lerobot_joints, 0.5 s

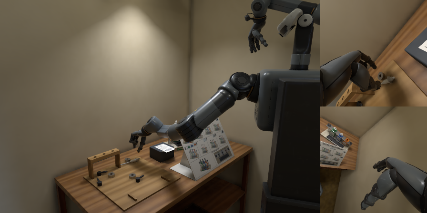R joints 143 30 -81 62 -69 104 -149, 387 117 691, -7 -39 -92, 89 39 -23, 96, tips 17 -13 122, 29 106 123, 6 107 125, -18 107 121. L joints -40 42 26 90 10 -45 47, 194 778 103, -17 25 -95, -52 -85 -13, 23, tips 17 -19 124, 26 -74 125, 6 -44 75, -13 -40 67. Torso joints 791. Base. Camera -967 267 653, 93 29 -23, 29 -96 -1
{"right_j1.pos": 143.0, "right_j2.pos": 30.4, "right_j3.pos": -80.7, "right_j4.pos": 62.5, "right_j5.pos": -68.9, "right_j6.pos": 104.4, "right_j7.pos": -148.8, "right_grip.pos": 100, "right_thumb_x.pos": 16.8, "right_thumb_y.pos": -12.8, "right_thumb_z.pos": 121.9, "right_index_x.pos": 29.1, "right_index_y.pos": 106.0, "right_index_z.pos": 123.5, "right_middle_x.pos": 5.6, "right_middle_y.pos": 107.0, "right_middle_z.pos": 124.6, "right_ring_x.pos": -18.0, "right_ring_y.pos": 106.8, "right_ring_z.pos": 121.1, "left_j1.pos": -39.7, "left_j2.pos": 42.0, "left_j3.pos": 26.3, "left_j4.pos": 89.9, "left_j5.pos": 9.6, "left_j6.pos": -45.2, "left_j7.pos": 47.0, "left_grip.pos": 24, "left_thumb_x.pos": 16.6, "left_thumb_y.pos": -19.4, "left_thumb_z.pos": 123.7, "left_index_x.pos": 26.0, "left_index_y.pos": -73.6, "left_index_z.pos": 124.9, "left_middle_x.pos": 5.6, "left_middle_y.pos": -43.6, "left_middle_z.pos": 75.1, "left_ring_x.pos": -13.1, "left_ring_y.pos": -40.2, "left_ring_z.pos": 66.9, "t1.pos": 791.2, "forward.pos": 0.0, "left.pos": 0.0, "turn_left.pos": 0.0}

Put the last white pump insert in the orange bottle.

{"right_j1.pos": 143.0, "right_j2.pos": 30.5, "right_j3.pos": -80.7, "right_j4.pos": 62.6, "right_j5.pos": -68.9, "right_j6.pos": 104.4, "right_j7.pos": -148.8, "right_grip.pos": 100, "right_thumb_x.pos": 16.8, "right_thumb_y.pos": -12.7, "right_thumb_z.pos": 121.9, "right_index_x.pos": 29.1, "right_index_y.pos": 105.9, "right_index_z.pos": 123.5, "right_middle_x.pos": 5.6, "right_middle_y.pos": 107.0, "right_middle_z.pos": 124.6, "right_ring_x.pos": -18.0, "right_ring_y.pos": 106.8, "right_ring_z.pos": 121.1, "left_j1.pos": -35.4, "left_j2.pos": 38.9, "left_j3.pos": 22.7, "left_j4.pos": 87.5, "left_j5.pos": 1.1, "left_j6.pos": -46.0, "left_j7.pos": 50.0, "left_grip.pos": 9, "left_thumb_x.pos": 16.6, "left_thumb_y.pos": -28.0, "left_thumb_z.pos": 123.3, "left_index_x.pos": 24.4, "left_index_y.pos": -62.8, "left_index_z.pos": 124.9, "left_middle_x.pos": 5.6, "left_middle_y.pos": -43.2, "left_middle_z.pos": 75.0, "left_ring_x.pos": -13.2, "left_ring_y.pos": -40.3, "left_ring_z.pos": 66.4, "t1.pos": 791.3, "forward.pos": 0.0, "left.pos": 0.0, "turn_left.pos": 0.0}
